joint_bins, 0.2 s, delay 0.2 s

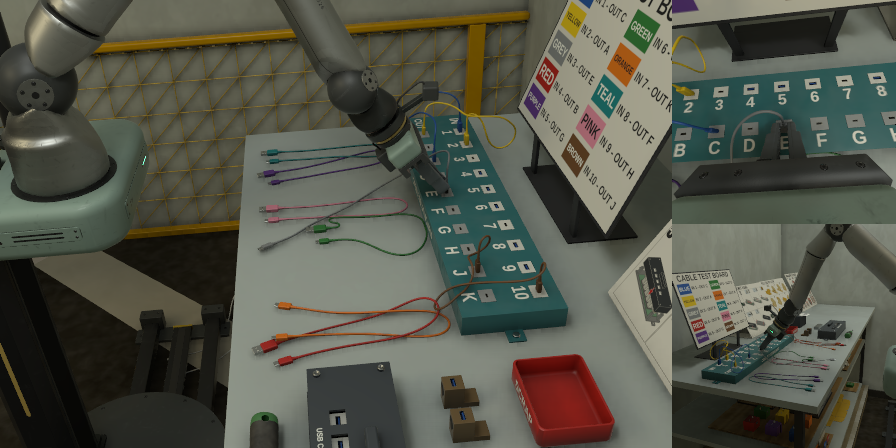R joints -14 42 -23 113 -52 -18 57, 645 -37 52, 61 0 -80, 0 -100 0, 10. Torso joints 564. Camera 432 -1040 656, 3 83 -55, 100 -7 -5

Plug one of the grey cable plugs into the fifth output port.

126 129 126 128 131 127 126 0 128
